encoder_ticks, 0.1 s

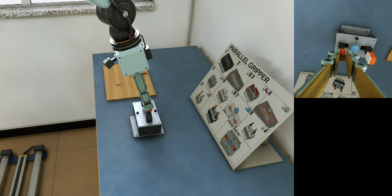R joints -15 30 114 -10 22 -155, 774 181 157, 27 0 -96, 0 100 0, 18. Torso joints 22. Camera 628 -513 710, 16 78 -60, 98 -20 1
1873,2385,3341,1930,2298,281,18,22

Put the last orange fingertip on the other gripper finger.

1874,2387,3343,1929,2294,282,0,22
